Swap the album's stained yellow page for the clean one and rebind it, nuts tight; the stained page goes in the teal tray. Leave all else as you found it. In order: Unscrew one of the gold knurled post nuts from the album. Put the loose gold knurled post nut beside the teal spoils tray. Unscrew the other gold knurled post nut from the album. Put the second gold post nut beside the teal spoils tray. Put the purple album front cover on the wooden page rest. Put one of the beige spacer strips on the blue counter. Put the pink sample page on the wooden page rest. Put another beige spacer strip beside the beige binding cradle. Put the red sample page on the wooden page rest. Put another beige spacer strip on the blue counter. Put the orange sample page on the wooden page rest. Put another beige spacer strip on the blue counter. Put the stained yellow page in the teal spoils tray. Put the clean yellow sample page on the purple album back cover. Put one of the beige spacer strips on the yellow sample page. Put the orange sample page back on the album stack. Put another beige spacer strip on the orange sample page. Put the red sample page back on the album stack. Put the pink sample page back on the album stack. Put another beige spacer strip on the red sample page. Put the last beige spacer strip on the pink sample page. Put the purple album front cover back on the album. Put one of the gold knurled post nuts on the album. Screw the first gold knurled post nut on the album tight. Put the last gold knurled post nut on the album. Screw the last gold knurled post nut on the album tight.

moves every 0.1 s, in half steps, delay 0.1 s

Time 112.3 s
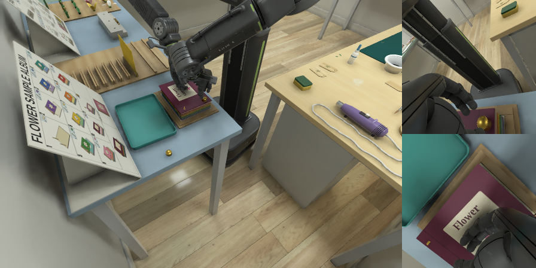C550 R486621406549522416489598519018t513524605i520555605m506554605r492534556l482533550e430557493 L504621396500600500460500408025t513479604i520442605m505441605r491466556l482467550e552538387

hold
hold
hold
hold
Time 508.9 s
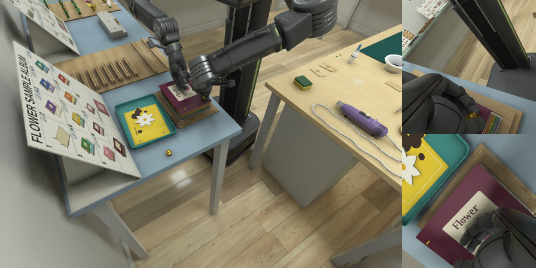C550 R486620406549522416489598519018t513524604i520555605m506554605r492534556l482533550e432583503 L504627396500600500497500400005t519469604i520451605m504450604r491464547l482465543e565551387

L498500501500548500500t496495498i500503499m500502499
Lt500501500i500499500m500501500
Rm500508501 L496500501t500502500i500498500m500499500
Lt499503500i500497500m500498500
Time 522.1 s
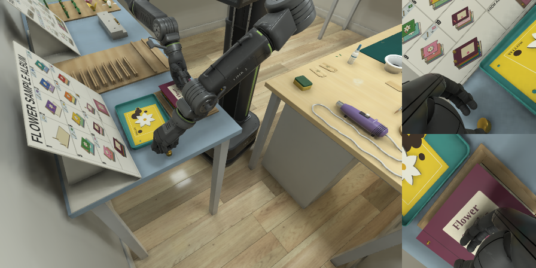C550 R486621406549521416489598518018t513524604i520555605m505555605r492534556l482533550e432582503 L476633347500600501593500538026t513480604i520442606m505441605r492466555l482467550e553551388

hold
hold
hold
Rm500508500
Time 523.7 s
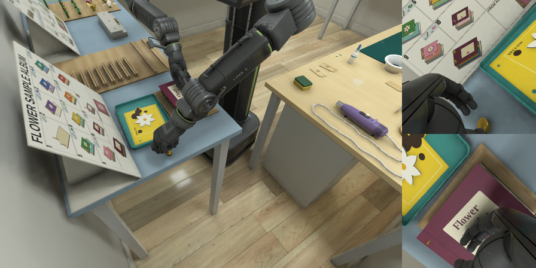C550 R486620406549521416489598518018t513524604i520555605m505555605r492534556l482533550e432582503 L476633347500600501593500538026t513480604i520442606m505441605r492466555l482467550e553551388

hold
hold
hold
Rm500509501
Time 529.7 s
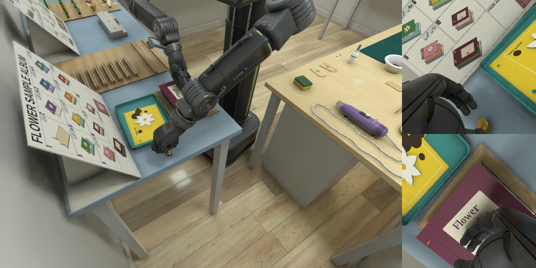C550 R486620406549521416489598518018t513524604i520555605m505555605r492534556l482533550e432582503 L476633347500600501593500538026t513480604i520442606m505441605r492466555l482467550e553551388

hold
hold
hold
hold
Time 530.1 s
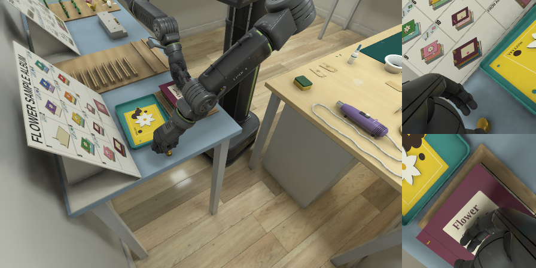C550 R486620406549521416489598518018t513524604i520555605m505555605r492534556l482533550e432582503 L476633347500600501593500538026t513480604i520442606m505441605r492466555l482467550e553551388

L500512503499500498500
L500526503
L500534503
L501532502t500497500i500504500m500503500
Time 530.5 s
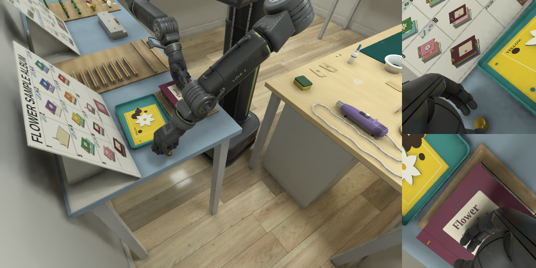C550 R486620406549521416489598518018t513524604i520555605m505555605r492534556l482533550e432582503 L476635347500600500593500538026t513480604i520442606m505441605r492466555l482467550e552552388

L501522502t500495500i500506500m500505500
Rm501509501 L501516502i500506500m500505500
Lt500496500i500506500m500505500
Lt500496500i500506500m500505500
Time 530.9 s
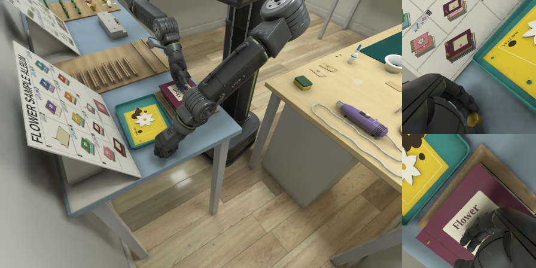C550 R486620406549521416489598518018t513524604i520555605m505555605r492534556l482533550e432582503 L476639347500600500593500538016t513475604i520447606m505446605r492466555l482467550e551555388

Lt500496500i500506500m500506500
L500502503499502498500t500499499m500501499
Lt500493498i499503498m500503498
Rm500509501 L500498503499500498500t501488496i499505497m500504497r500500498l500500498
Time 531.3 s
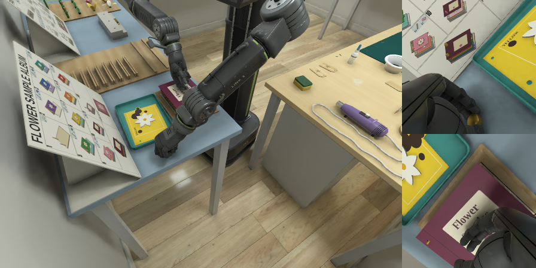C550 R486620406549521416489598518018t513524604i520555605m506555605r492534556l482533550e432582503 L476639347500600500593500538013t513476605i520451606m505449606r492466555l482467550e551555388

L502480506500496500500t502484495i499506497m499506497l501500498
L502456512500492500500t502486496r500500497e513460494
L506436526500482500500l501500498e522434492
L512428542502472499500i498506498m500506498r500500498e529424494
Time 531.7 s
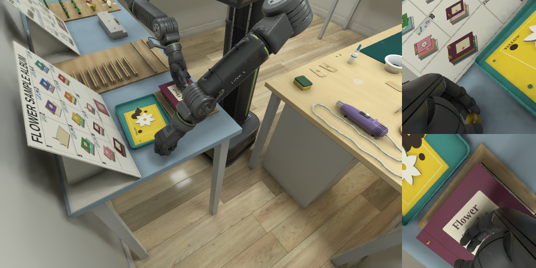C550 R486621406549521416489598518018t513524604i520555605m505555605r492534556l482533550e432582503 L476635348500600499592500540010t513473604i521452605m505449605r492466553l483467548e552553388

Rm500508501 L518434561502458499500t501488496r500500498l500500498e539430496
L521442577502446499500e550458497
L523454588498436501500r500500498l500500498e548480498
L524464596497426503500
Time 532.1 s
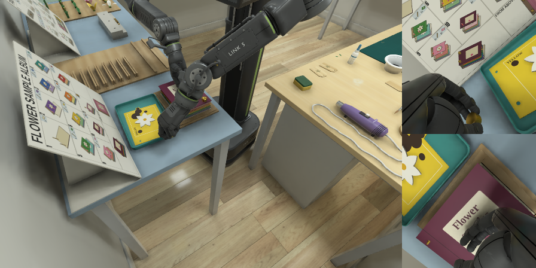C550 R486620406549521416489598518018t513524604i520555605m505555605r492534556l482533550e432582503 L480625359502600501578498563010t513472604i520451605m505449605r492466550l483467545e560541387

L525474600497422503500
L526482604497418503500m500507497r500499498l500499499
L527490609498418501500e462508501
L528494610497420500500e444502503
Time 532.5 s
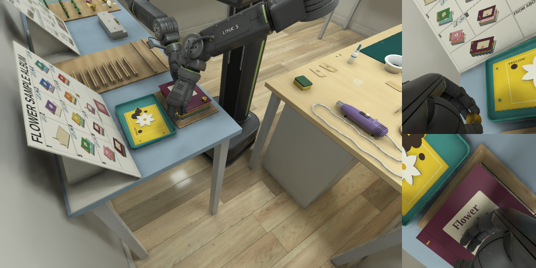C550 R486621406549521416489598518018t513524604i520555605m505555605r492534556l482533550e432582503 L483622373500600500548500588010t513472604i520451605m505449605r492466548l482467544e562542387

L524496584499438498500e446496504
L514498551r499499499l500499499
L508498522
L504500507500494497500
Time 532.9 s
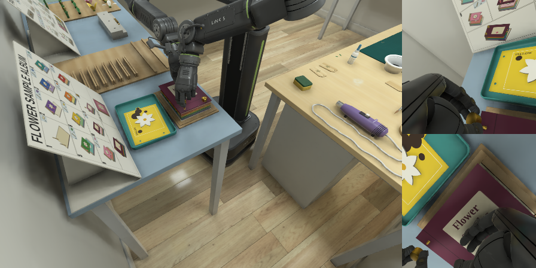C550 R486621406549521416489598518018t513524604i520555605m505554605r492534556l482533550e432582503 L486621385500600499519501598010t513472604i520451605m505449605r492465547l482466543e555542387

L503500503
hold
hold
hold
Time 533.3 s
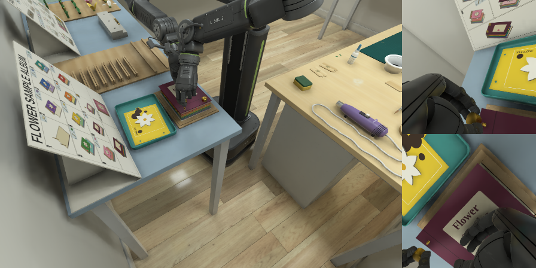C550 R486621406549521416489598518018t513524604i520555605m505554605r492534556l482533550e432582503 L487621386501600499517501599010t513472604i520451605m505449605r491465547l482465543e554542387

hold
hold
hold
hold
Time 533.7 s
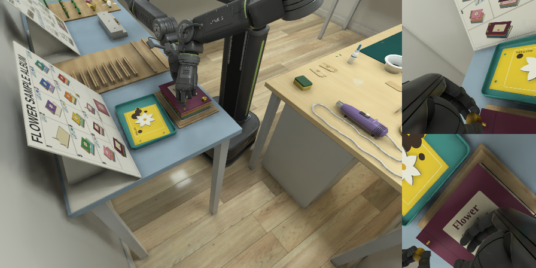C550 R486621406549521416489598518018t513524604i520555605m505554605r492534556l482533550e432582503 L487621386501600499517501599010t513472604i520451605m505449605r491465547l482465543e554542387

Rm500509501
hold
hold
hold
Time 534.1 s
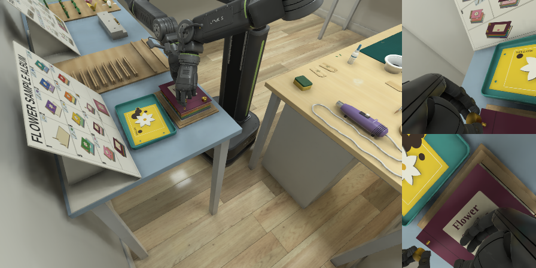C550 R486621406549521416489598518018t513524604i520555605m505554605r492534556l482533550e432582503 L487621386501600499517501598010t513472604i520451605m505449605r491465547l482465543e554542387

hold
hold
hold
Rm501509500
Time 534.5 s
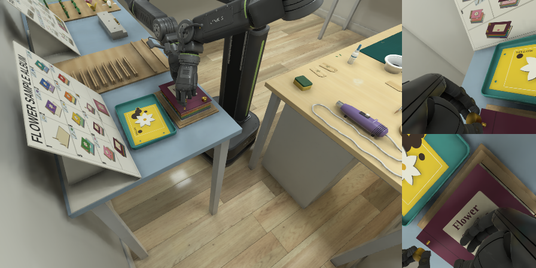C550 R486621406549521416489598518018t513524604i520555605m505554605r492534556l482533550e432582503 L487621386501600499517501598010t513472604i520451605m505449605r491465547l482465543e554542387

hold
hold
hold
Rm501510502
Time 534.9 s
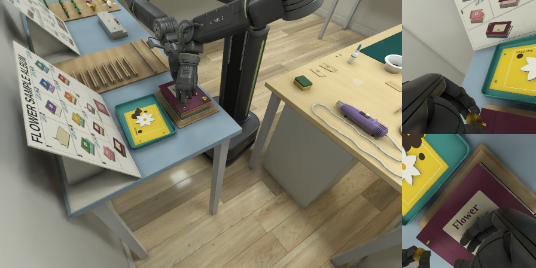C550 R486620406549521416489598518017t513524604i520555605m505554604r492534556l482533550e432582503 L487621386501600499517501598010t513472604i520451605m505449605r491465547l482465543e554542387

hold
Rm500510502
hold
hold
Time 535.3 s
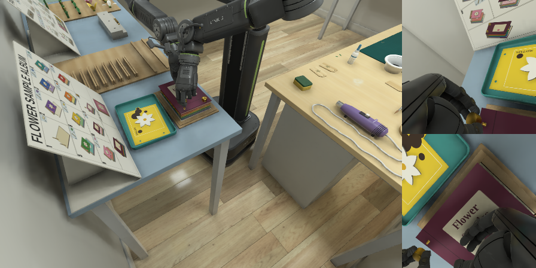C550 R486620406549521416489598518018t513524604i520555605m506555605r492534556l482533550e432582503 L487621386501600499517501598010t513472604i520451605m505449605r491465547l482465543e554542387

hold
hold
Lt500488496r500499500l500499500
hold
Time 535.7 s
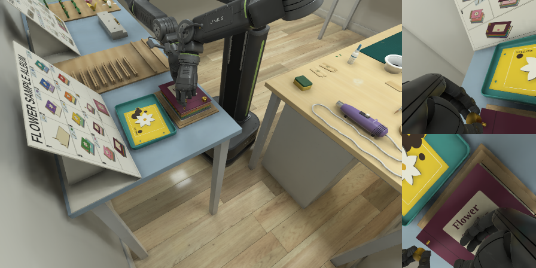C550 R486620406549521416489598518018t513524604i520555605m505555606r492534556l482533550e432582503 L487621386501600499517501598010t513472604i520451605m505449605r491465547l482465543e554542387

Rm500508501
hold
hold
hold
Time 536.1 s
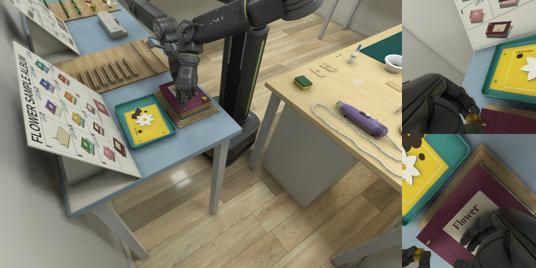C550 R486620406549521416489598518018t513524604i520555605m505555606r492534556l482533550e432582503 L487621386501600499517501598010t512472604i520451605m505449605r491464547l482464543e554542387

hold
Rm500508500
hold
hold
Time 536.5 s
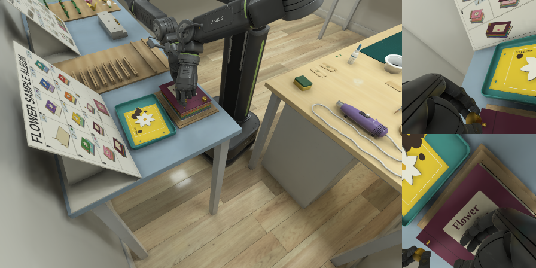C550 R486620406549521416489598518018t513524604i520555605m505554605r492534556l482533550e432582503 L487621386501600499517501598010t512472604i520451605m505449605r491464547l482464543e554542387

hold
Rm501509501
hold
Rm501509502
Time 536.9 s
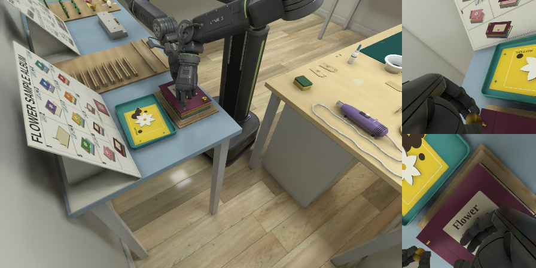C550 R486620406549521416489598518017t513524604i520555605m505554605r492534556l482533550e432582503 L487621386501600499517501598010t512472604i520451605m505449605r491464547l482464543e554542387

hold
hold
hold
hold
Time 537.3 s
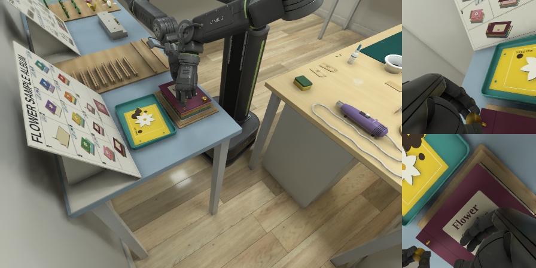C550 R486621406549521416489598518018t513524604i520555605m506555606r492534556l482533550e432582503 L487621386501600499517501598010t512472604i520451605m505449605r491464547l482464543e554542387

hold
hold
hold
Rm500508500
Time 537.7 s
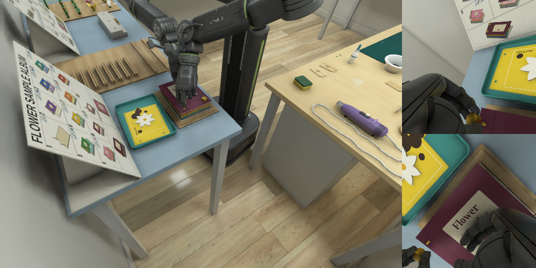C550 R486621406549521416489598518018t513524604i520555605m506555606r492534556l482533550e432582503 L487621386501600499517501598010t512472604i520451605m505449605r491464547l482464543e554542387

Lt502489497i499507498
hold
Rm500509501
hold
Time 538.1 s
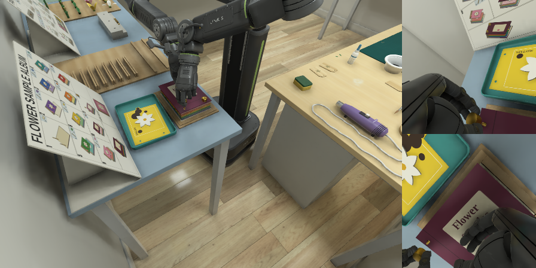C550 R486620406549521416489598518017t513524604i520555605m505554605r492534556l482533550e432582503 L487621386501600499517501598010t512473604i520452605m505449605r491464547l482464543e554542387

hold
Rm500509502
hold
hold
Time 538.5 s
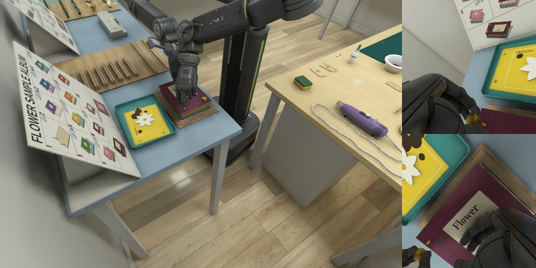C550 R486620406549521416489598518018t513524604i520555605m505555605r492534556l482533550e432582503 L487621386501600499517501598010t512473604i520452605m505450605r491464547l482464543e554542387

Rm500509501
hold
hold
Rm500508501 L500512500501500502500
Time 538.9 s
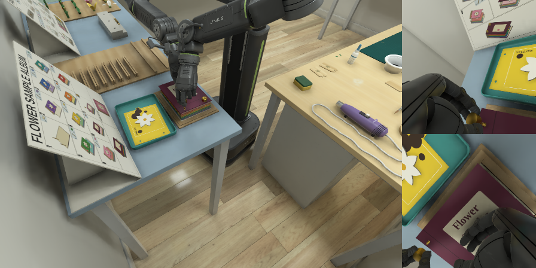C550 R486621406549521416489598518018t513524604i520555605m505555606r492534556l482533550e432582503 L487621386501600499517501598010t512473604i520452605m505450605r491464547l482464543e554542387

L500526497
L500530497
Rm500508500 L500524500t502487496
L501518502
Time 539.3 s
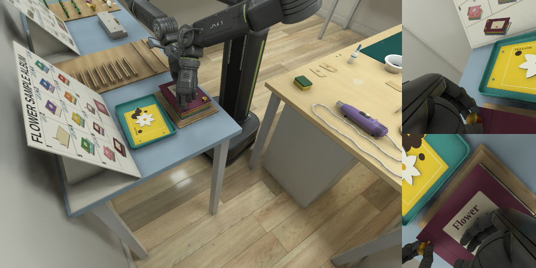C550 R486621406549521416489598518018t513524604i520555605m505555606r492534556l482533550e432582503 L487625385500600500517500599010t512473604i520452605m505450605r491464547l482464543e554544387

L501514502
Rm501509501
hold
hold
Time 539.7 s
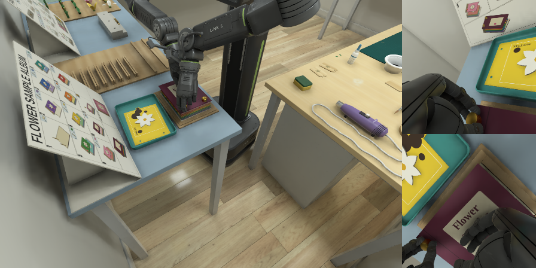C550 R486621406549521416489598518017t513524604i520555605m505554605r492534556l482533550e432582503 L487627385500600500517500599009t513473604i520452605m505450605r491464547l482464543e553545387

hold
hold
hold
hold
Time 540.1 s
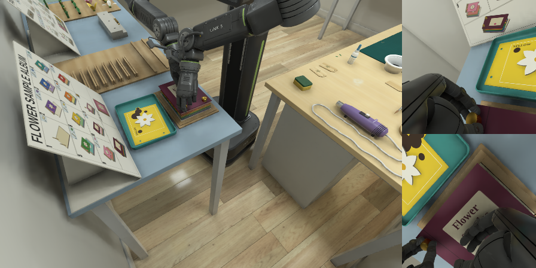C550 R486620406549521416489598518017t513524604i520555605m505554605r492534556l482533550e432582503 L487627385500600500517500599009t513473604i520452605m505450605r491464547l482464543e553545387

Rm500510502
hold
hold
hold
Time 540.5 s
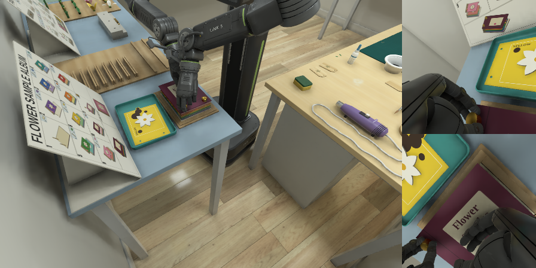C550 R486620406549521416489598518018t513524604i520555605m505555606r492534556l482533550e432582503 L487627385500600500517500598009t513473604i520452605m505450605r491464547l482464543e553545387

hold
hold
Rm500508500
hold
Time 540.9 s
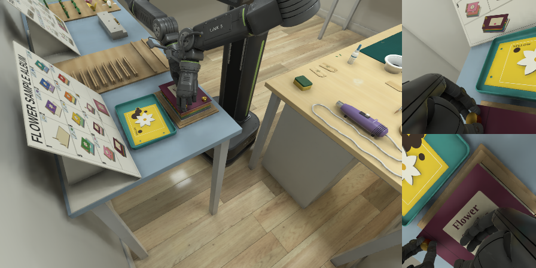C550 R486620406549521416489598518018t513524604i520555605m505555606r492534556l482533550e432582503 L487627385500600500517500598009t513473604i520452605m505450605r491464547l482464543e553545387

L498500501500504500500
L498500501500542500500
Rm501509501 L500502503503588500500e579506494
L501500502503626500500e607510496
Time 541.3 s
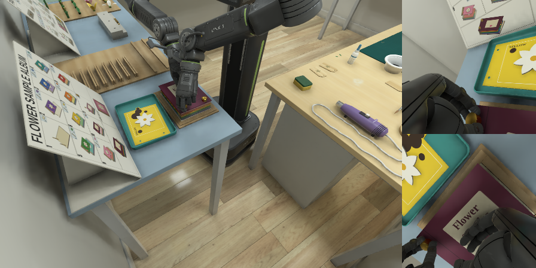C550 R486620406549521416489598518017t513524604i520555605m505554605r492534556l482533550e432582503 L487627385500600500528500596009t513473604i520452605m505450605r491464547l482464543e554545387

L501500502501644502500e613514503
L501500502500644503500e590506504
L503502503500636503500
Re503506503 L501500504501622504500e503456503
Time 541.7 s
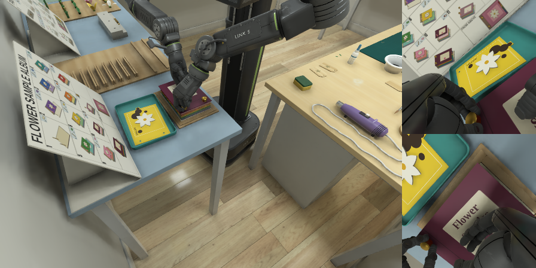C550 R486620406549521416489598518018t513524604i520555605m506554605r492534556l482533550e432582503 L487627386502600501591497542009t512472604i520452605m505449605r491464547l482464543e572545387

Rm500509502 L500500500500598506500e479452500
L497500497498580507500e486486499
L496500495498568504500
Re500504503 L497500497500566503500e514560501
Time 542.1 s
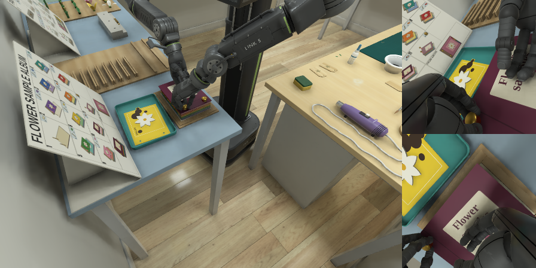C550 R486620406549521416489598518018t513524604i520555605m505555606r492534556l482533550e432582503 L487627386501600500600499498009t513473604i520452605m505449605r491464547l482464543e571540387

L499500498501584502500t500488496i498507497m500505498
Rm500507500 L500500500501608502500
L500500500501630502500
L498500501503644503500e406546501
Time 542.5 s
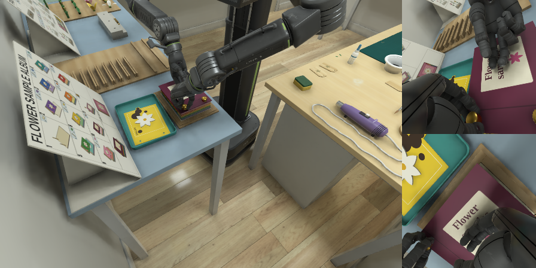C550 R486620406549521416489598518018t513524604i520555605m505555605r492534556l482533550e432582503 L487627385502600499588498452009t514473604i520451605m505450605r491464547l482464543e571550387

L498500501504652502500e379528506
L498500501504654502500t498489496e359504513
L498500501503624500500t499494498i499504499m500502499e377492516
L498498501503578500500t501500500i500499500m501500500
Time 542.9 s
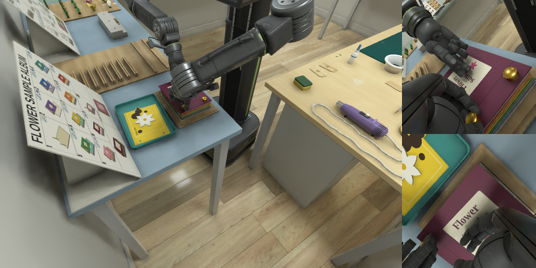C550 R486620406549521416489598518018t513524604i520555605m505554605r492534556l482533550e432582503 L487627385500600499525500403009t513473604i520452605m505450605r491464547l482464543e555555388

L498498501502506499500t501501500i500498500m500499500
L500500500499436498500t500501500i500498500m500498500e550488491
L502500499499386498500t499502500i500498500m500498500
L503498500500358500500t500503500i500497500m500496500e612472486
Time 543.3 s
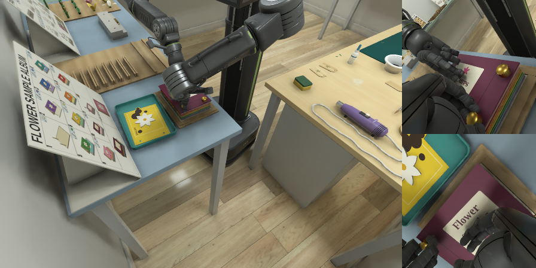C550 R486620406549521416489598518018t513524604i520555605m505554605r492534556l482533550e432582503 L487627385500600500523500403014t514475604i520449605m505448605r491464547l482464543e549553388

L501498502501348502500t499505500i500491500m500494500r500500502l500500502
L500500503501346502500i500491500r500501503l501502504
L498500504501364504500t499502500i499491500r500502506l501503504
L497498505502396506500i499493501m500498501l500502504
